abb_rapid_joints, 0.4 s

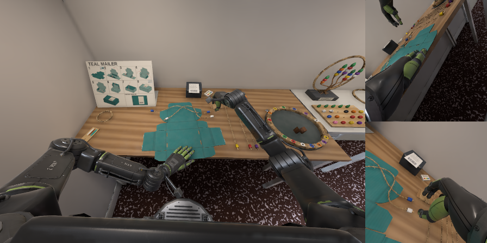R joints 45 25 -39 83 22 -63 30, 648 -176 914, 20 2 -98, 98 8 20, 38, tips 15 21 124, 24 73 126, 6 73 125, -9 41 66, -21 39 59. L joints 55 35 -115 118 -16 -58 90, 332 18 766, 19 -14 -97, -78 58 -23, 31, tips 56 -104 75, 27 -145 95, 4 -154 101, -18 -145 98, -40 -123 85. Torso joints 452. Base. Head 2 50. Camera 100 3 1416, 64 2 -77, 4 -100 0
T_ROB_R: MoveAbsJ [44.9,25.1,-38.6,83.5,21.7,-63.4,30.1], vmax, fine, tool0;
T_ROB_R: g_MoveTo 37.7;
T_ROB_R: Set_thumb [15.0,20.5,124.4];
T_ROB_R: Set_index [23.8,73.1,125.6];
T_ROB_R: Set_middle [5.9,73.4,125.0];
T_ROB_R: Set_ring [-9.5,40.6,65.5];
T_ROB_R: Set_little [-21.1,38.7,59.2];
T_ROB_L: MoveAbsJ [54.6,34.6,-115.3,118.5,-15.7,-57.9,90.0], vmax, fine, tool0;
T_ROB_L: g_MoveTo 31.0;
T_ROB_L: Set_thumb [55.8,-103.5,74.7];
T_ROB_L: Set_index [27.1,-145.0,95.2];
T_ROB_L: Set_middle [3.9,-154.0,100.7];
T_ROB_L: Set_ring [-17.7,-145.1,97.7];
T_ROB_L: Set_little [-40.2,-122.5,85.5];
Set_torso [451.8];
Set_base [0.0,0.0,0.0];
Set_head [2.0,50.0];

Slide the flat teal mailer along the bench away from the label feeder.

T_ROB_R: g_MoveTo 37.8;
T_ROB_R: Set_thumb [15.2,20.6,124.5];
T_ROB_R: Set_index [23.8,73.2,124.9];
T_ROB_R: Set_middle [5.9,73.1,125.4];
T_ROB_R: Set_ring [-9.5,40.8,65.5];
T_ROB_R: Set_little [-21.0,38.7,59.1];
T_ROB_L: MoveAbsJ [54.7,34.6,-115.8,118.8,-14.5,-57.5,89.1], vmax, fine, tool0;
T_ROB_L: g_MoveTo 15.5;
T_ROB_L: Set_thumb [55.9,-104.1,75.1];
T_ROB_L: Set_index [27.0,-143.2,96.6];
T_ROB_L: Set_middle [6.6,-146.4,109.0];
T_ROB_L: Set_ring [-17.2,-143.0,99.3];
T_ROB_L: Set_little [-39.8,-122.2,86.0];
Set_base [-0.1,-0.1,0.0];
